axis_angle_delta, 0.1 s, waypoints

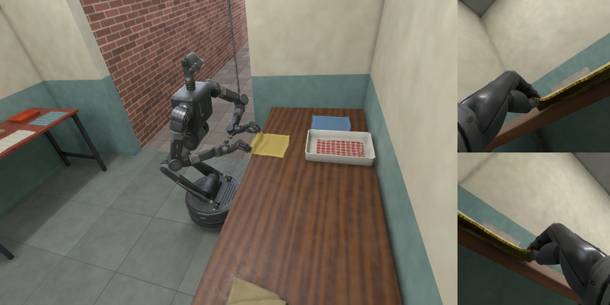R 414 -107 33, 91 5 -40, 40 1 92, 0, tips 15 40 125, 22 51 126, 3 49 125, -12 47 122, -28 49 109. L 424 111 35, 92 -5 -40, -40 -1 -92, 0, tips 12 -40 125, 21 -51 126, 3 -50 126, -12 -47 122, -27 -49 109. Base. Camera 829 -1388 986, -33 74 -58, 94 31 -13

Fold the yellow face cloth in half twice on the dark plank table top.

right position: 3.2 0.2 3.3; rotation: 0.02 1.00 0.00 9.7; thumb: 0.5 3.8 -2.0; index: -0.3 -2.3 -1.1; middle: 0.2 -0.9 -0.5; ring: 0.0 0.1 0.0; little: 0.0 0.0 0.0
left position: 3.3 0.1 3.2; rotation: -0.01 1.00 0.01 9.9; gripper: 0.1; thumb: 0.7 -3.8 -2.0; index: -0.2 2.2 -1.0; middle: 0.2 1.2 -0.6; ring: 0.0 -0.1 0.0; little: 0.0 -0.1 0.0
base: 0.1 0.0 0.0
